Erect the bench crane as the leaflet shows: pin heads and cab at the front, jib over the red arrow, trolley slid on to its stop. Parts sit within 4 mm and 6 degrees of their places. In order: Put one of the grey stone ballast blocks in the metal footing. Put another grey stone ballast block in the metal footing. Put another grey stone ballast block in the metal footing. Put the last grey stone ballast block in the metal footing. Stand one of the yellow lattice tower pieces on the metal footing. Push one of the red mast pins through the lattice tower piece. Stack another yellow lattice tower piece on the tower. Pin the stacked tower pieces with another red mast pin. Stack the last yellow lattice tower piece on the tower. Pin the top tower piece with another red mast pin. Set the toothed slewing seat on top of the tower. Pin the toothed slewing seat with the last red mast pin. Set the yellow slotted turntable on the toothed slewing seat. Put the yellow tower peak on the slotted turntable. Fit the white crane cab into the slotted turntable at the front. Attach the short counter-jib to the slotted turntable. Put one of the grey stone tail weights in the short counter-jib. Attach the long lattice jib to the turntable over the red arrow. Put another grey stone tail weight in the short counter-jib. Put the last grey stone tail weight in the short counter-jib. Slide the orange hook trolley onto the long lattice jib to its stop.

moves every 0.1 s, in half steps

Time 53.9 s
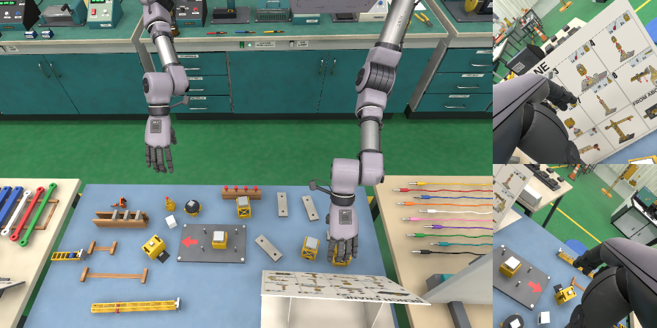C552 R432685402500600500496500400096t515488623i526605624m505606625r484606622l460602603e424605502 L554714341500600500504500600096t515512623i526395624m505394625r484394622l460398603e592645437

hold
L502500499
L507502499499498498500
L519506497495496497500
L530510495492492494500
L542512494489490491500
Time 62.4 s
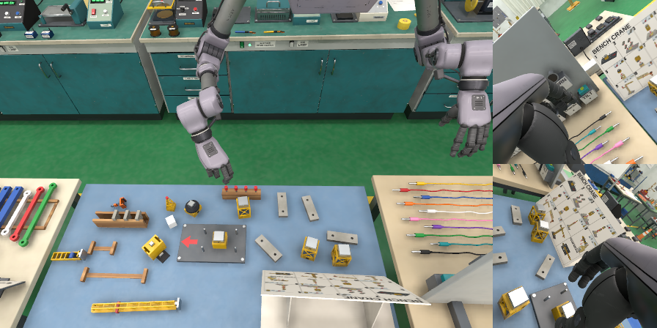C552 R473702395499600499562500422050t515514624i523578626m505579625r489540566l473537559e463653494 L639664394500600500504500600096t515512623i526395624m505394625r484394622l460398603e656654489

R570528486500464500500t500501500
R570528486502464498500
R562526488502468500500
R554524490500472500500
R542518493500478500500
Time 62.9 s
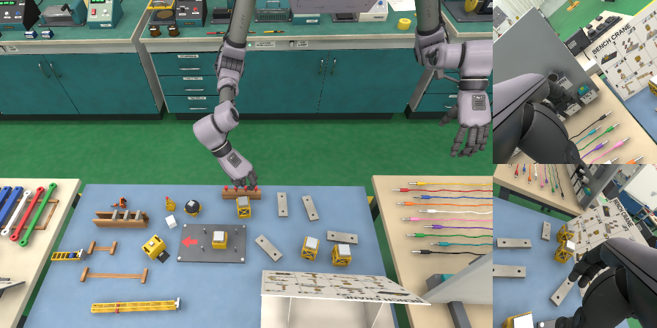C552 R490708392500600500583500444049t515515624i523578625m505579625r489540566l473537559e481660483 L639664394500600500504500600096t515512623i526395624m505394625r484394622l460398603e657654489

R530512495500484500500
R516506496
hold
hold
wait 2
B499499502
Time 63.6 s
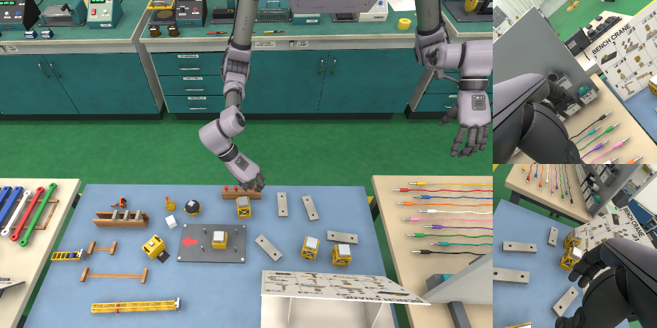C552 R494710391500600500586500450049t515515624i523578625m505579625r489540566l473537559e485661480 L639664394500600500504500600096t515512623i526395624m505394625r484394622l460398603e657653489

B497496511
B493492525
B488486540
B484481554
B482477564
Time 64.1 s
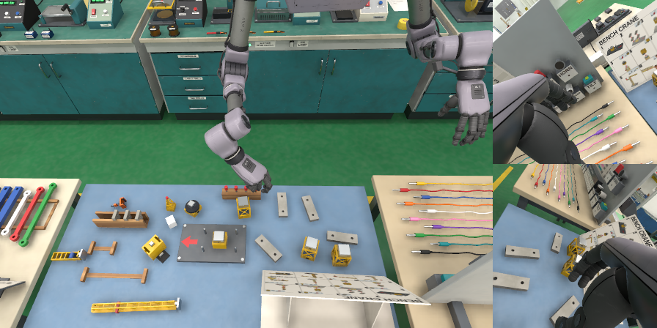C552 R501710389500600500591500459049t515515624i523578625m505579625r489540566l473537559e482661477 L644664408500600500494500600096t515512623i526395624m505394625r484394622l460398603e652653504

B480475571
B479473576
B478472579
B479474575
B481476569
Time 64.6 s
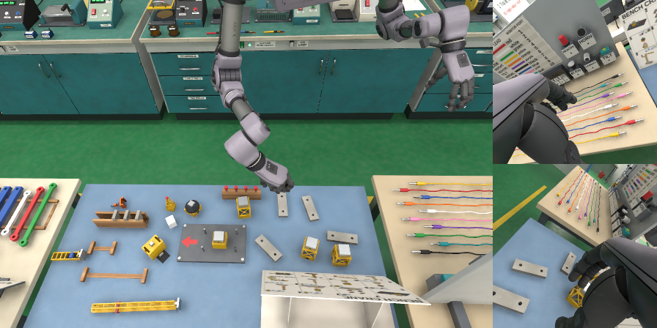C552 R517710387500600500599500484049t515515624i523578625m505579625r489540566l473537559e476661467 L651664443499600500468500595096t515512623i526395624m505394625r484394622l460398603e633653538

B483479560
B487483548
B491488533
B495494519
hold
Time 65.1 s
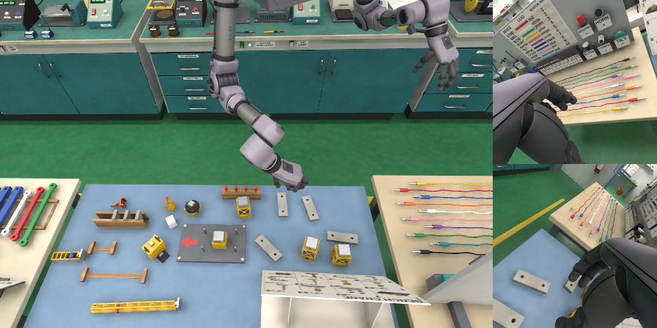C552 R527710388500600500600500500049t515515624i523578625m505579625r489540566l473537559e474661460 L650664464500600499453500589096t515512623i526395624m505394625r484394622l460398603e618653555

hold
hold
hold
hold
hold
R500502500 L500502500
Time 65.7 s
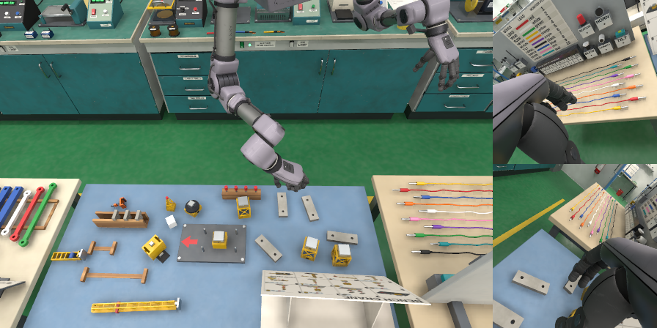C552 R527710388500600500600500500049t515515624i523578625m505579625r489540566l473537559e474661460 L651664464500600500454500589096t515512623i526395624m505394625r484394622l460398603e618653555

R500510500e500510500 L500510500e500510500
R500524500e500524500 L500524500e500524500
R500536500e500538500 L500536500e502538501
R500544500e500542500 L500544500e497544501
R500554500e502546501 L500554500e491548500
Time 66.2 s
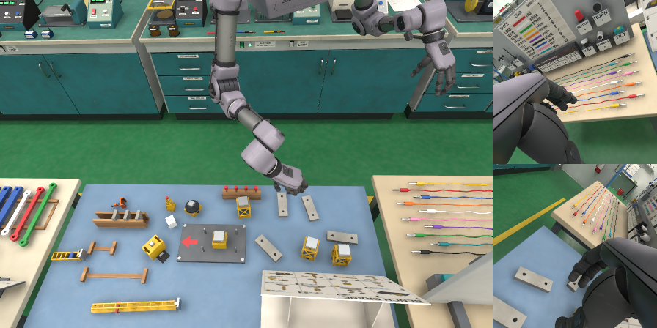C552 R527717388500600500600500500049t515515624i523578625m505579625r489540566l473537559e474667460 L651671464500600500453500589096t515512623i526395624m505394625r484394622l460398603e618660555

R500554500e502544501 L500554500e493548501
R500546500e502544501 L500548500e497544501
R500542500e500544500 L500544500e500544500
R500542500e500544500 L500542500e500544500
R500544500e500544500 L500544500e500544500
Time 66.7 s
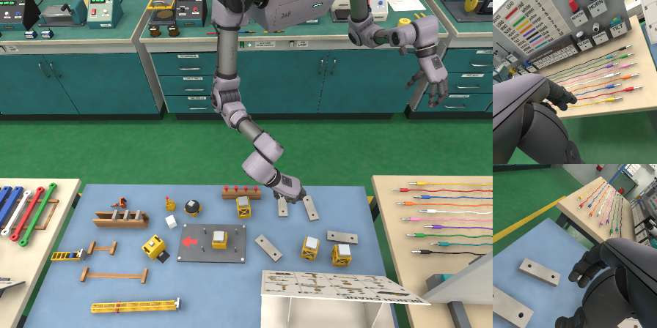C552 R527730388500600499600500500049t515515624i523578625m505579625r489540566l473537559e475679460 L651684464500600500454500589096t515512623i526395624m505394625r484394622l460398603e617672555

R500542500e500544500 L500540500e502542501
R500542500e500544500 L500542500e500544500
R500544500e500544500 L500542500e500544500
R500544500e500544500 L500544500e500544500
R500542500e500544500 L500542500e500544500
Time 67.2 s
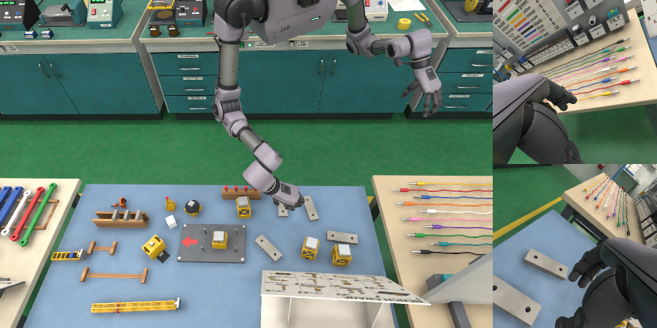C552 R527741388500600500600500500049t515515624i523578625m505579625r489540566l473537559e475690460 L651695464500600500453500589096t515512623i526395624m505394625r484394622l460398603e617683555

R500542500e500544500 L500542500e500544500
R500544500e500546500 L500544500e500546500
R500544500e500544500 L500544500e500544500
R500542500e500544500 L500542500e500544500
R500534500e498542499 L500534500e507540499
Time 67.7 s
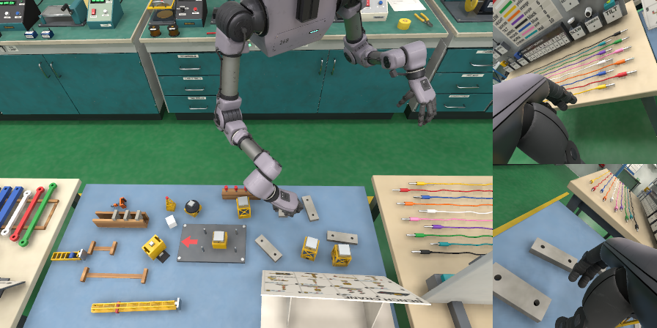C552 R527752388500600500600500500049t515515624i523578625m505579625r489540566l473537559e475702460 L651706464500600500453500589096t515512623i526395624m505394625r484394622l460398603e617694555

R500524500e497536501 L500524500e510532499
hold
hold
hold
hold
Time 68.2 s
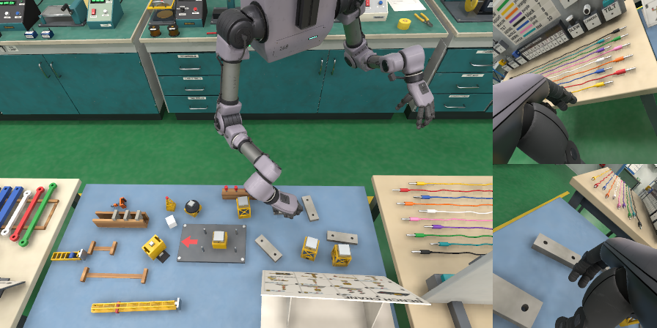C552 R527755388500600499600500500049t515515624i523578625m505579625r489540566l473537559e474706460 L651709464500600500453500589096t515512623i526395624m505394625r484394622l460398603e618698555

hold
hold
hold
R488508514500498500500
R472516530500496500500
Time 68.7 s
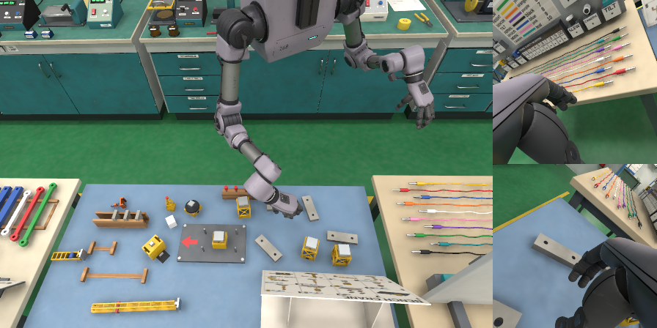C552 R527755389500600499600500500049t515515624i523578625m505579625r489540566l473537559e473706461 L651709464500600500453500589096t515512623i526395624m505394625r484394622l460398603e618698555

R454524548500492500500
R448530554500490500500
R453536549502492501500
R467538536503494499500t500502500i500498500m500498500
R482538520t500505500i500495500m500495500
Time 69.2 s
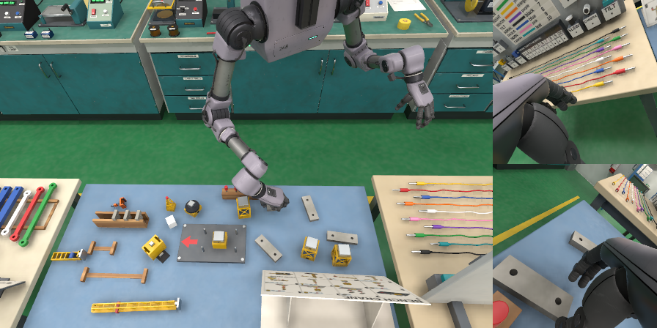C552 R515763401500600500600500507048t515515624i523578625m505579625r489540566l473537559e461704470 L651709464500600500454500589096t515512623i526395624m505394625r484394622l460398603e618698555

R494534506t500508500i499492500m500492500
R499522502t500510500i499490500m500490500
Rt500502500i500499500m500498500
Rt501517496i499492498m500493497r500500498l500501499
Rt503532489i499484495m500486494r500500497l500500497
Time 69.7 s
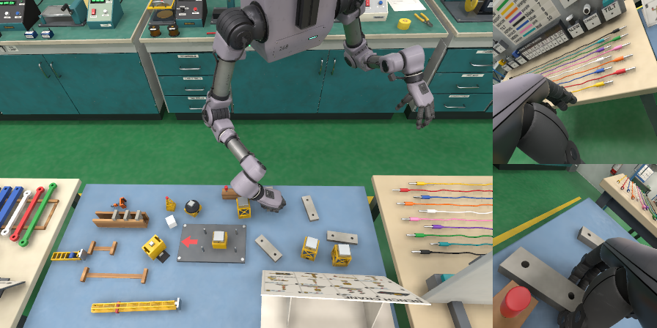C552 R515768402500600500600500507033t515523624i523571625m505571625r489540565l473538559e462705470 L651709464500600500453500589096t515512623i526395624m505394625r484394622l460398603e618698555

Rt505541482i498478493m500480491r500500497
Rt505539483m500481492r500500497l500500498 L500500500
Rt505540482i498477492m500479491r500500497l500500498
Rr500500497l500500498
Rr500500497l500500498
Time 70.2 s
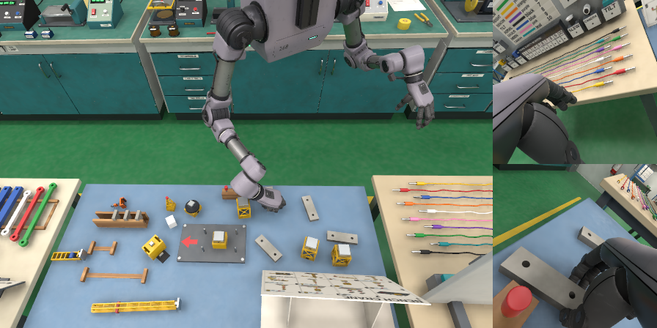C552 R515768402500600500600500507029t514525624i523570625m505570624r489540560l473538555e462705470 L651709464500600500453500589096t515512623i526395624m505394625r484394622l460398603e618698555

hold
R500498500i498477493m500479492r500501497l500501498
R501482498t506539483l500501498
R503464495
R508442481502504501500t505537484i498479493m500480492r500501499l500501498
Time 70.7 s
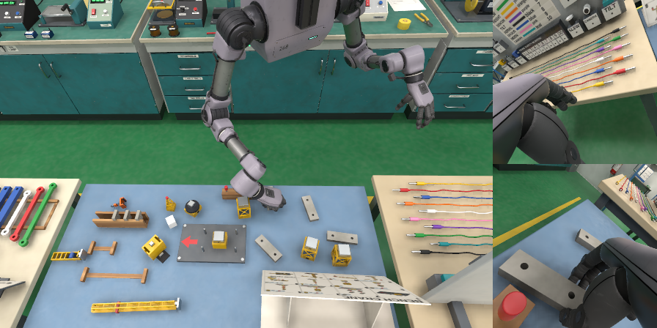C552 R515764401500600500600500507029t515525624i522570625m505570625r488541557l473538552e461704470 L651709464500600500453500589096t515512623i526395624m505394625r484394622l460398603e618698555

R513432464504506500500t505535486i498480493m500482493r500502499
R500438434505508498500t505533488i498481494m500483494l500501499
R482452411505508498500t504532488i499482494m500484494
R464462399504508500500t504531489i499482495l500501500
R459466400503508499500t504531489i499483495m500485495
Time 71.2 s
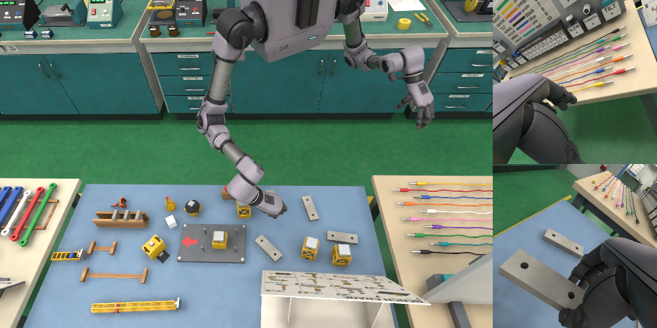C552 R512751385501600504600499501030t515525624i522569625m505569625r488543556l472540551e458700454 L651709464500600500453500589096t515512623i526395624m505394625r484394622l460398603e618698555

R452470404502506501500
R448476408502506501500
R438480416t504534487i498481494m500484494
R425482425502504501500t504536486i498480494m500483494
R411486438t505536485m500482493
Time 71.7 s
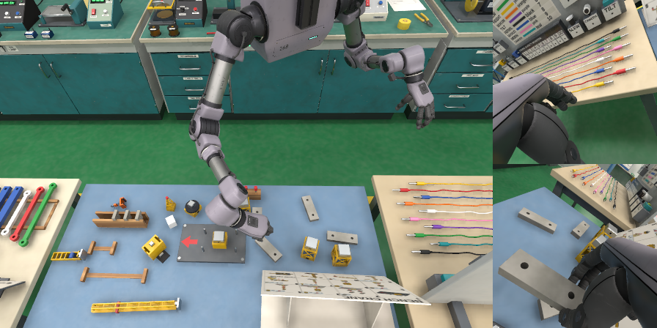C552 R497745362501600506600500496030t515525624i522569625m505569625r488543556l472540551e455690435 L651709464500600500453500589096t515512623i526395624m505394625r484394622l460398603e618698555

R409494450
R420514463499500502500
R444534474
R471542486
R489536494t504535486m500483494
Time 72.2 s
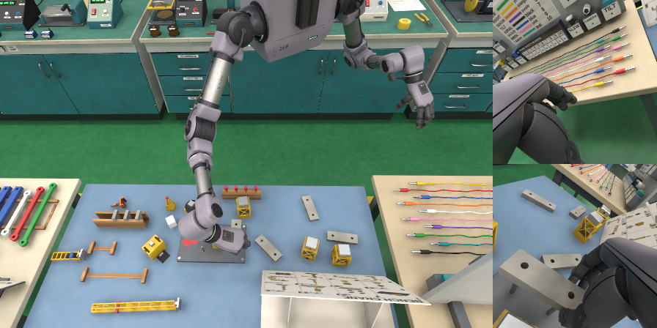C552 R480749353500600506600500496030t515525624i522569625m505569625r488543556l472540551e454683426 L651709464500600500453500589096t515512623i526395624m505394625r484394622l460398603e618698555

R498520499
hold
hold
hold
R500500500t505534487i498481494
R499502502
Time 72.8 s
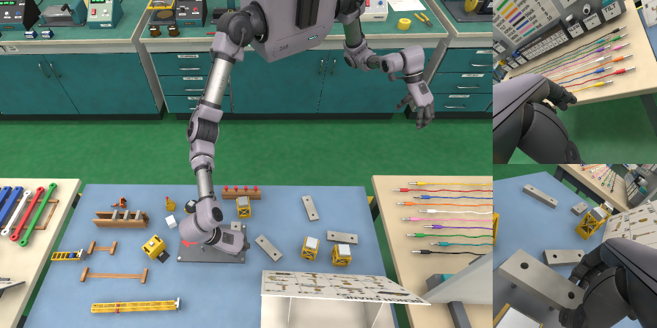C552 R480752353500600506600500496030t515525624i522569625m505570625r488543556l472540551e456684426 L651709464500600500453500589096t515512623i526395624m505394625r484394622l460398603e618698555

R499506502
R500506500503498499500
R502506501
R503508499
R499512502
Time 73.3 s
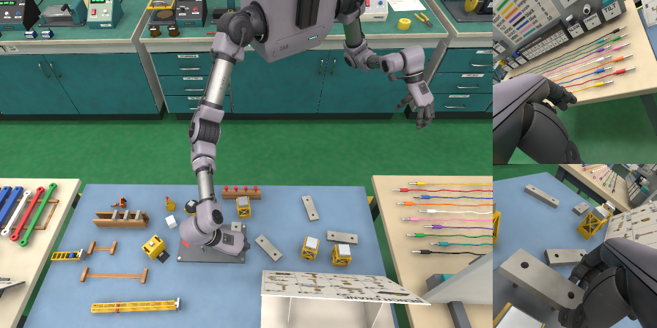C552 R480754354500600507600500497030t515525624i522569625m505569625r488543556l472540551e457684425 L651709464500600500453500589096t515512623i526395624m505394625r484394622l460398603e618698555

R500510500
R500510500
R501510498
R500510500
R500510500
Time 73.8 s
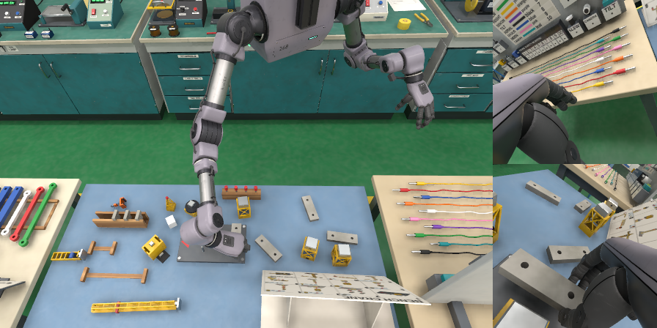C552 R480757354500600507600500497030t515525624i522569625m505569625r488543556l472540551e460684424 L651709464500600500453500589096t515512623i526395624m505394625r484394622l460398603e618698555

R500512500
R500512500
R500510500t503533487m500484494
R500510500
R500510500
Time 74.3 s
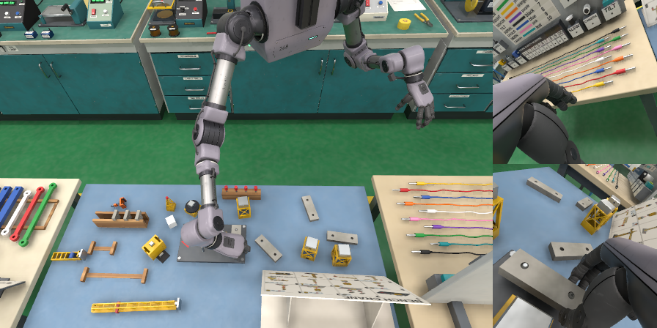C552 R480760354500600507600500497030t515525624i522569625m505569625r488543556l472540551e462683422 L651709464500600500453500589096t515512623i526395624m505394625r484394622l460398603e618698555

R500510500
R500510500
R500512500
R500510500
R500510500
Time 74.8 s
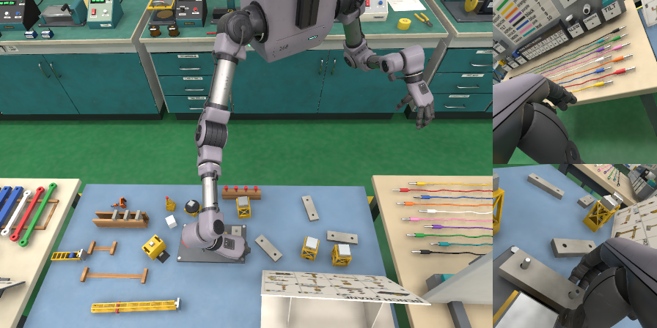C552 R480763354500600507600500497030t515525624i522569625m505569625r488543556l472540551e464683421 L651709464500600500453500589096t515512623i526395624m505394625r484394622l460398603e618698555

R498510499
R500512500
R500510500
hold
R500498500t505535486
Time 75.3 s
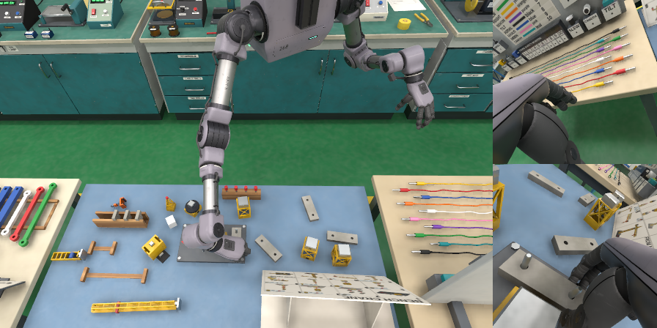C552 R480765353501600507600500497030t515524624i522569625m505569624r488543556l472540551e466682419 L651709464500600500453500589096t515512623i526395624m505394625r484394622l460398603e618698555

hold
hold
R500500500
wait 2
Rt502519495i499490497m500492497
R499498502t499500500i500499500m500499500
Rt500499500i500501500m500501500
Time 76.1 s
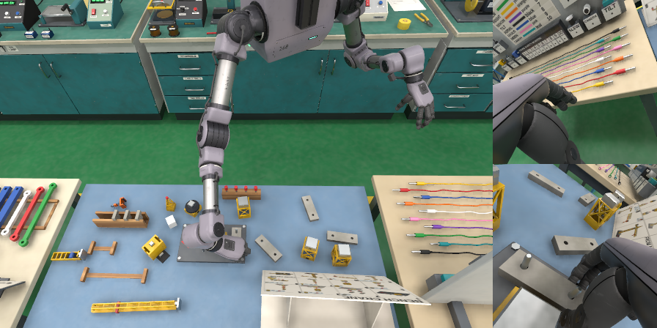C552 R480765354500600507600500497031t515523624i523570625m505570625r488543556l472540551e466682419 L651709464500600500453500589096t515512623i526395624m505394625r484394622l460398603e618698555

hold
Rt500500499i500501500m500501500
R501496498i500501500m500501500
R501480498t500496500i500505500m500505500
R501462498500504500500t501492500i501508500m500508500r500498505l500499504
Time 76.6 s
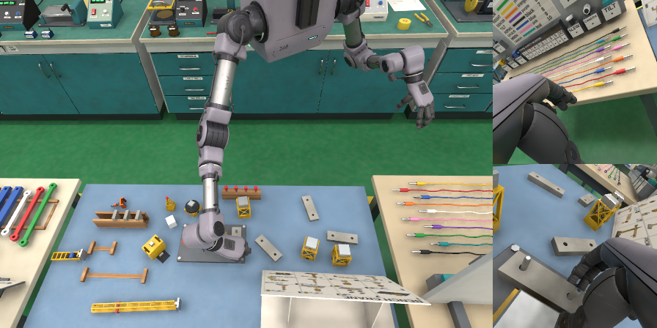C552 R480763354500600507600500497037t514521624i523573626m505573625r488543556l472540551e464683420 L651709464500600500453500589096t515512623i526395624m505394625r484394622l460398603e618698555

R502452496502514501500m500507500r500499505l501497505
R508452498503524504500t500496501i500503500m500503500r500499505l501498506
R514462499503532504500r500499505l500499504
R517476502503536504500r500499505l500500503
R516488504503540504500t500501500r500499504l500500502
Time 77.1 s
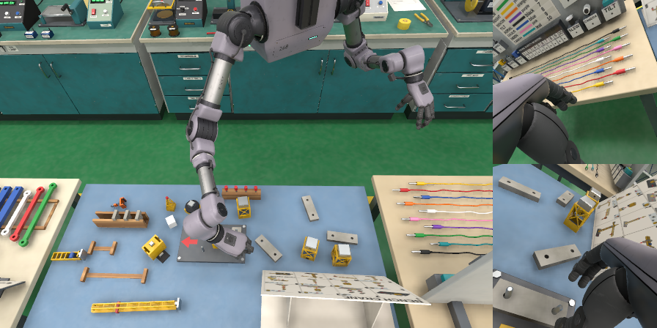C552 R482753353499600509597504475050t515514625i523579626m505579625r489541564l473538558e454686430 L651709464500600500454500589096t515512623i526395624m505394625r484394622l460398603e618698555

R516494504501540503500
R515498506500540504500
R517500507500538504500
R517500507501538503500
R515502506501540503500
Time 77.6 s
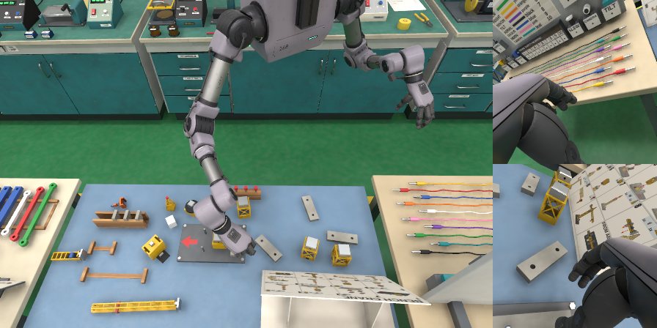C552 R486752355498599510582507443049t515515625i523579626m505579625r489540566l473538559e450691440 L651709464500600500453500589096t515512623i526395624m505394625r484394622l460398603e618698555

R512502507499540502500
R514502508498540504500
R513502509498538504500
R512502507499538502500
R511502508499540502500
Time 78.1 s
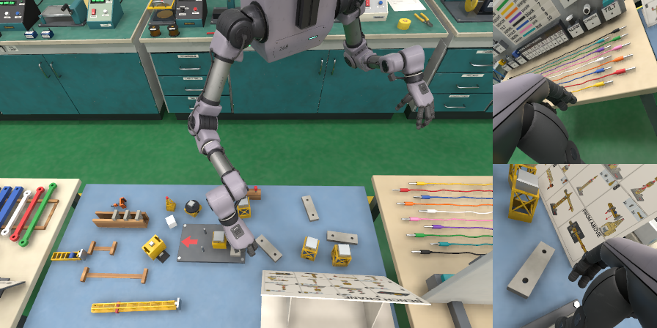C552 R490752356500599510557508418049t515515625i523579626m505579625r489540566l473538559e453696448 L651709464500600500453500589096t515512623i526395624m505394625r484394622l460398603e618698555

R510504510498540504500
R512504511498538504500
R510504510499538502500
R510502510499540502500
R509504512499540502500
